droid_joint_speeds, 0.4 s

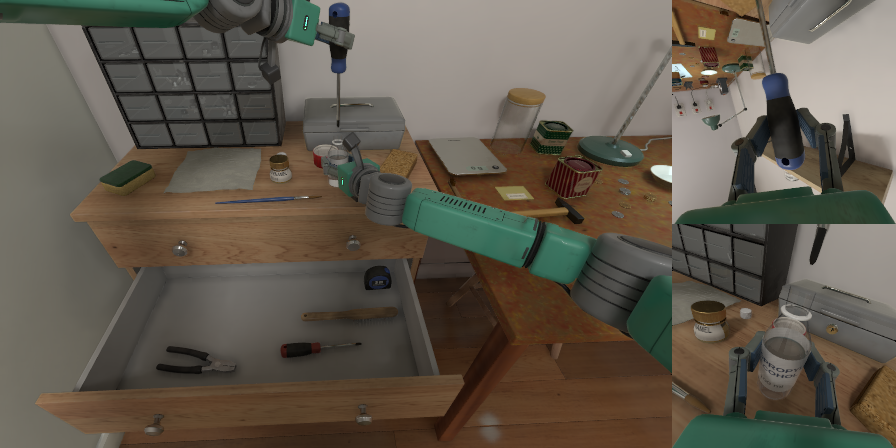R joints 66 19 102 76 -10 34 80, 765 -37 383, 91 37 -16, 38 -93 0, 41. L joints 118 10 59 63 -34 -13 -22, 754 -40 629, 63 -70 -35, 74 67 1, 33. Torso joints 226. Base. Camera 130 -5 745, 75 -4 -66, -5 -100 0

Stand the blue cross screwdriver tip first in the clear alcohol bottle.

[0.00, 0.00, 0.00, 0.00, 0.01, 0.00, 0.00, 0.70, 0.00, 0.00, 0.00, 0.01, 0.00, 0.01, 0.00, 0.79, 0.000, 0.000, 0.000, 0.000]
